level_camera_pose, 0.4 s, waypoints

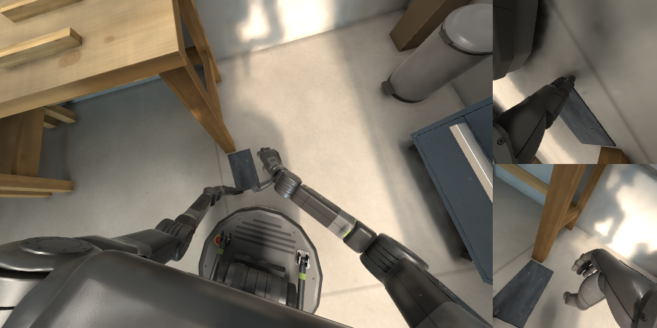R -14 720 171, -21 97 10, -27 -16 95, 46, tips 15 16 124, 21 78 125, 4 78 126, -12 78 122, -27 80 109. L -213 946 126, 5 57 82, -54 -68 51, 33, tips 56 -104 75, 25 -147 93, 3 -156 99, -18 -145 98, -39 -123 85. Base. Head 15 50. Camera 1011, -12 97 22, 99 12 0
R496680293479597510473484595046t500500500i500500500m500500500r500500500l500500500 L447737281505557582446432551033t500500500i500500500m500500500r500500500l500500500 B500500500 E500500

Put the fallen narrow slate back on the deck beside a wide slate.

R490683295478597511472483595047m500500499 L444736287504556583447431549019t501500500i504507508m502502503
